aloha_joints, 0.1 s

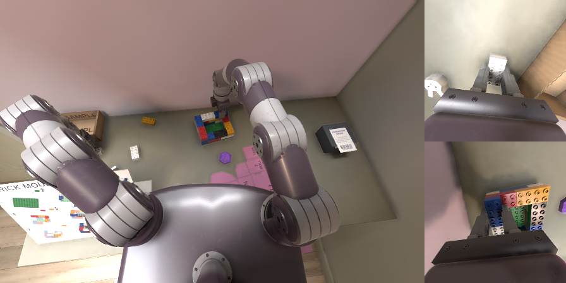R joints -17 72 3 64 0 42 -90, 558 -40 63, 0 -1 -100, -96 -29 0, 30. L joints 48 62 25 63 0 30 -118, 372 541 18, 0 0 -100, 94 35 0, 30. Torso joints 788. Base. Head 0 63. Camera 6 3 844, 45 0 -89, 0 -100 0
[0.846, 1.088, 0.430, 1.092, 0.000, 0.528, -2.059, 0.32, -0.291, 1.262, 0.044, 1.114, -0.007, 0.725, -1.567, 0.32, 0.788, 0.000, 0.000, 0.000, -0.001, 1.099]

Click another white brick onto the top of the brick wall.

[0.847, 1.085, 0.432, 1.095, 0.002, 0.526, -2.061, 0.00, -0.288, 1.260, 0.046, 1.117, 0.003, 0.718, -1.579, 0.00, 0.788, 0.000, 0.000, 0.000, -0.002, 1.099]
